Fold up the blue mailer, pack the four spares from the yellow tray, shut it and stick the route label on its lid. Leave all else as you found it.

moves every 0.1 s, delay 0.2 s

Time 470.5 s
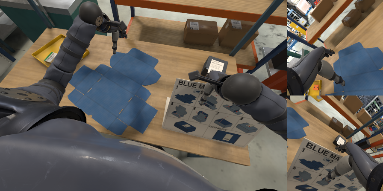C564 R560612310500600500538500593096t515488623i521606624m504606625r487607622l472604602e617588248 L469612378500600500462500407096t515512623i521394624m504394625r487393622l472396602e410605307 E522564

hold
R500498500 L500497500
R500492500e500492500 L500491500e500492500
R500483500e500483500 L500484500e500483500
R500476499e500478501 L500477500e500478500
R500474499e500478502 L500474499e500477502
R500476500e500478502 L500475499e500478502
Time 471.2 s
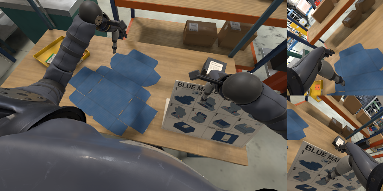C564 R560612310500600500538500593096t515488623i521606624m504606625r487607622l472604602e617589248 L469612378500600500462500407096t515512623i521394624m504394625r487393622l472396602e410606307 E522564

R500480500e500480500 L500480500e500480500
R500481500e500480500 L500481500e500481499
R500481500e500480500 L500482500e500481499
R500480500e500480500 L500481499e500480500
R500483500e500481499 L500483499e500481499
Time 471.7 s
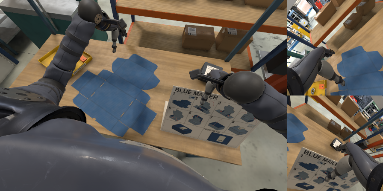C564 R560610310500600500538500593096t515488623i521606624m504606625r487607622l472604602e617589248 L469610378500600500462500407096t515512623i521394624m504394625r487393622l472396602e410605308 E522564

R500489500e500485497 L500489500e500485497
hold
hold
hold
hold
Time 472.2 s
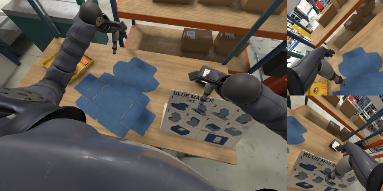C564 R560612311500600500538500593096t515488623i521606624m504606625r487607622l472604602e617588248 L469613378500600500462500407096t515512623i521394624m504394625r487393622l472396602e410605307 E522564

hold
B500500498
B500500492
B500500482
B500500471
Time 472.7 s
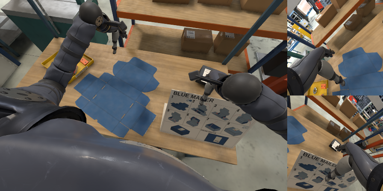C564 R560612311500600500538500593096t515488623i521606624m504606625r487607622l472604602e617588248 L469612378500600500462500407096t515512623i521394624m504394625r487393622l472396602e410605307 E522564

R502500499 L502499500 B500500461
L503499499 B500500452
B500500445
B500500438
B500500432
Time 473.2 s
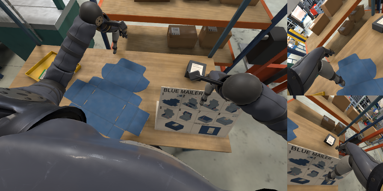C564 R560612310500600500538500593096t515488623i521606624m504606625r487607622l472604602e617588250 L469612378500600500462500407096t515512623i521394624m504394625r487393622l472396602e409605305 E522564

L501500500 B500500427
R501500499 B500500423
L501499500 B500500421
B500500420
B500500420
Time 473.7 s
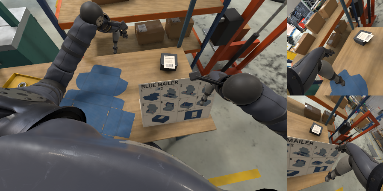C564 R560612310500600500538500593096t515488623i521606624m504606625r487607622l472604602e617588251 L469612378500600500462500407096t515512623i521394624m504394625r487393622l472396602e408605305 E522564

B500500421
B500500425
B500500429
B500500434
B500500441
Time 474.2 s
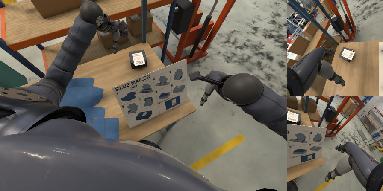C564 R560612310500600500538500593096t515488623i521606624m504606625r487607622l472604602e617588251 L469612378500600500462500407096t515512623i521394624m504394625r487393622l472396602e408605305 E522564

B500500449
L498500500 B500500457
B500500465
R498500501 B500500475
L499500499 B500500486
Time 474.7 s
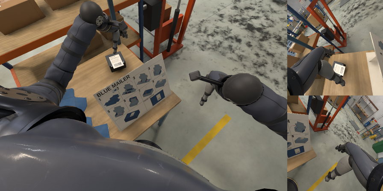C564 R560612310500600500538500593096t515488623i521606624m504606625r487607622l472604602e617588249 L469612378500600500462500407096t515512623i521394624m504394625r487393622l472396602e409605307 E522564

L498500499 B499500495
L498500500 B494500500
B486500501
B477500501
B468500500
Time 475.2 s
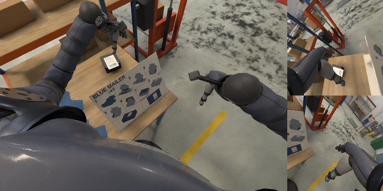C564 R560612310500600500538500593096t515488623i521606624m504606625r487607622l472604602e617588247 L469613377500600500462500407096t515512623i521394624m504394625r487393622l472396602e410605307 E522564

B460500500
B453500500
B447500500
R499499499 B442500500
B437500500
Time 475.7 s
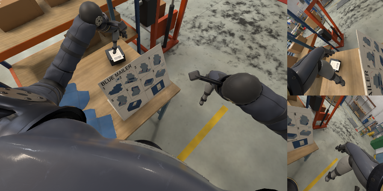C564 R560612310500600500538500593096t515488623i521606624m504606625r487607622l472604602e618588250 L469612378500600500462500407096t515512623i521394624m504394625r487393622l472396602e411605310 E522564

B433500500
B431500500
B431500500
B431500500
B432500500
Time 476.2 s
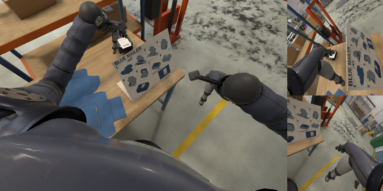C564 R560612311500600500538500593096t515488623i521606624m504606625r487607622l472604602e619588252 L469612378500600500462500407096t515512623i521394624m504394625r487393622l472396602e412605311 E522564

B434500500
B438500500
B443500500
B448500500
B454500500
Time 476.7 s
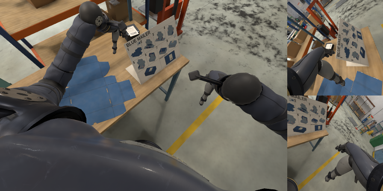C564 R560612311500600500538500593096t515488623i521606624m504606625r487607622l472604602e618588251 L469612378500600500462500407096t515512623i521394624m504394625r487393622l472396602e412605311 E522564

B462500500
B471500500
B479500500
B487500500
B495500501
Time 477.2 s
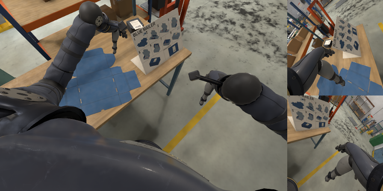C564 R560612311500600500538500593096t515488623i521606624m504606625r487607622l472604602e618588250 L469612378500600500462500407096t515512623i521394624m504394625r487393622l472396602e411605309 E522564

B500500506
B501500514
B500500524
L498500499 B500500532
R497499499 L497499498 B500500540
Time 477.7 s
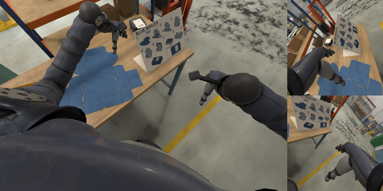C564 R560612310500600500538500593096t515488623i521606624m504606625r487607622l472604602e617588246 L469612378500600500462500407096t515512623i521394624m504394625r487393622l472396602e410605308 E522564

B500500548
B500500555
B500500561
L499500500 B500500567
B500500572
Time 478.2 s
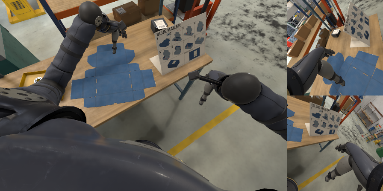C564 R560612311500600500538500593096t515488623i521606624m504606625r487607622l472604602e617588245 L468612378500600500462500407096t515512623i521394624m504394625r487393622l472396602e412605309 E522564

B500500576
B500500579
B500500581
R500500500 L500500500 B500500582
B500500582
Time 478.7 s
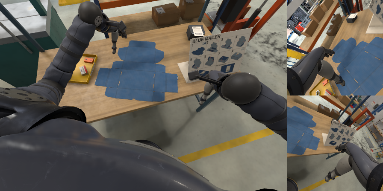C564 R560612311500600500538500593096t515488623i521606624m504606625r487607622l472604602e618588244 L468612378500600500462500407096t515512623i521394624m504394625r487393622l472396602e412605310 E522564

B500500581
B500500579
B500500576
B500500573
B500500568
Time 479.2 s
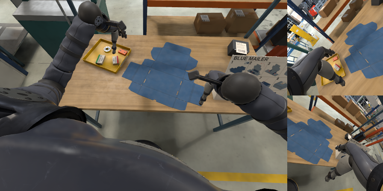C564 R560612311500600500538500593096t515488623i521606624m504606625r487607622l472604602e618589245 L468612378500600500462500407096t515512623i521394624m504394625r487393622l472396602e412605309 E522564

B500500562
B500500555
B500500549
B500500542
R501500499 L502500499 B500500534
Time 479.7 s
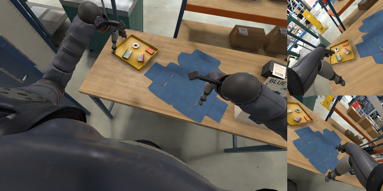C564 R560612311500600500538500593096t515488623i521606624m504606625r487607622l472604602e617589246 L468612378500600500462500407096t515512623i521394624m504394625r487393622l472396602e411605308 E522564

B500500525
B500500516
R502500499 L502499500
hold
hold
